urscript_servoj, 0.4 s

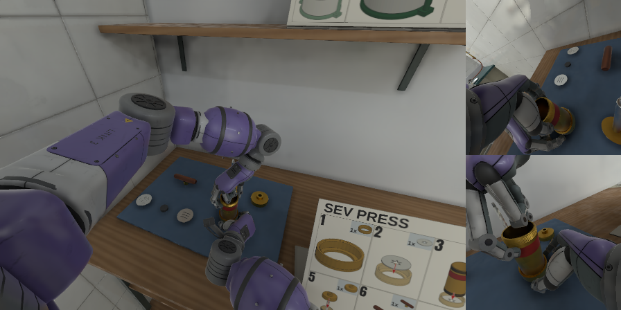R joints 51 -10 -88 71 -21 -67 146, 429 256 26, 37 66 -65, 87 -49 0, 39, tips 15 10 125, 15 84 126, 6 43 74, -10 40 66. L joints 99 37 -108 76 98 -105 -171, 437 272 109, 1 -1 -100, 86 -50 1, 47, tips 13 -14 124, 25 -76 125, 6 -78 125, -11 -43 56. Torso joints 513. Base. Camera 107 47 574, 68 43 -59, 54 -84 0
servoj([0.8905, -0.1726, -1.5439, 1.2409, -0.3640, -1.1758, 2.5482]) # right
rq_move(152) # right
set_thumb([0.015, 0.010, 0.125]) # right
set_index([0.015, 0.084, 0.126]) # right
set_middle([0.006, 0.043, 0.074]) # right
set_ring([-0.010, 0.040, 0.066]) # right
servoj([1.7351, 0.6417, -1.8927, 1.3291, 1.7057, -1.8292, -2.9844]) # left
rq_move(129) # left
set_thumb([0.013, -0.014, 0.124]) # left
set_index([0.025, -0.076, 0.125]) # left
set_middle([0.006, -0.078, 0.125]) # left
set_ring([-0.011, -0.043, 0.056]) # left
set_torso([0.513])
set_base([0.000, 0.000, 0.0000])

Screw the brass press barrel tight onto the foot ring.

servoj([0.8924, -0.1727, -1.5437, 1.2386, -0.3613, -1.1661, 2.5436]) # right
rq_move(108) # right
set_thumb([0.015, -0.001, 0.124]) # right
set_index([0.015, 0.094, 0.126]) # right
servoj([1.6976, 0.6369, -1.8504, 1.1867, 1.7952, -1.8503, -2.9915]) # left
rq_move(168) # left
set_thumb([0.015, -0.046, 0.117]) # left
set_index([0.022, -0.062, 0.122]) # left
set_middle([0.006, -0.060, 0.120]) # left
